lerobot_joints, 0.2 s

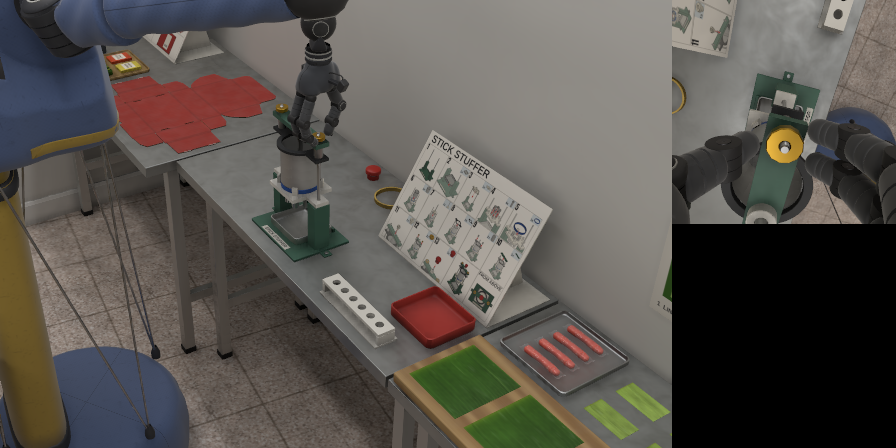R joints 117 52 -124 129 -71 5 -35, 588 -295 324, 0 1 -100, -95 -31 0, 38, tips 0 -31 177, 15 29 178, -15 29 178. Torso joints 813. Base. Camera -200 -2009 1330, 36 75 -56, 90 -43 1
{"j1.pos": 117.3, "j2.pos": 52.1, "j3.pos": -123.6, "j4.pos": 129.2, "j5.pos": -70.8, "j6.pos": 5.4, "j7.pos": -34.7, "grip.pos": 25, "thumb_x.pos": 0.0, "thumb_y.pos": -30.8, "thumb_z.pos": 176.8, "index_x.pos": 15.2, "index_y.pos": 29.3, "index_z.pos": 177.8, "middle_x.pos": -15.2, "middle_y.pos": 29.4, "middle_z.pos": 178.4, "t1.pos": 812.9, "forward.pos": 0.0, "left.pos": 0.0, "turn_left.pos": 0.0}

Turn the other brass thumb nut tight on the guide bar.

{"j1.pos": 117.4, "j2.pos": 52.2, "j3.pos": -123.5, "j4.pos": 129.1, "j5.pos": -70.9, "j6.pos": 5.6, "j7.pos": -43.3, "grip.pos": 25, "thumb_x.pos": 0.0, "thumb_y.pos": -30.6, "thumb_z.pos": 176.8, "index_x.pos": 15.2, "index_y.pos": 29.5, "index_z.pos": 177.7, "middle_x.pos": -15.2, "middle_y.pos": 30.1, "middle_z.pos": 178.4, "t1.pos": 812.9, "forward.pos": 0.0, "left.pos": 0.0, "turn_left.pos": 0.0}
